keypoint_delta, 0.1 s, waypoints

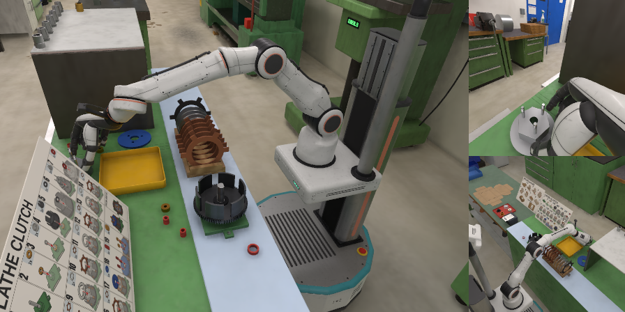R -461 623 819, -37 88 -31, -64 0 77, 52, tips 21 16 177, 21 117 178, 9 62 106, -14 57 93, -30 55 85. Base. Camera 1498, 2 59 81, 100 -4 0

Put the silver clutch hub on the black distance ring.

R489504491498499504503500496t500500499i500500500m500500500r500500499l500500500 B500500500
